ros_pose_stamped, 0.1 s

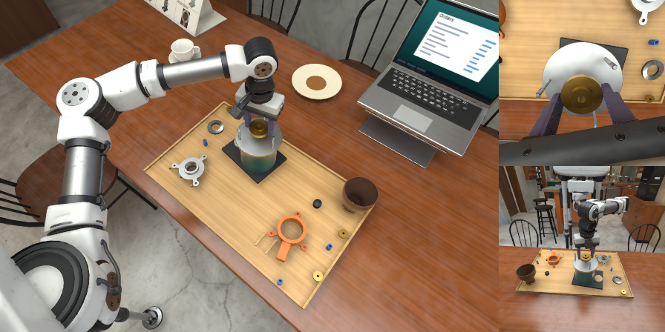R 772 51 916, 0 0 -100, -24 97 0, 57. Base. Camera 385 -250 1537, 38 34 -86, 64 -77 -2
pose: {position: {x: 0.7715, y: 0.0509, z: 0.9159}, orientation: {x: 0.121, y: -0.993, z: 0.001, w: 0.001}}
gripper: {position: 0.0566}
base: {forward: 0.0000, left: 0.0000, turn_left: 0.000}

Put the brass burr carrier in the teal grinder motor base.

pose: {position: {x: 0.7706, y: 0.0520, z: 0.9109}, orientation: {x: 0.121, y: -0.993, z: 0.001, w: 0.001}}
gripper: {position: 0.0460}
base: {forward: -0.0001, left: 0.0000, turn_left: 0.000}
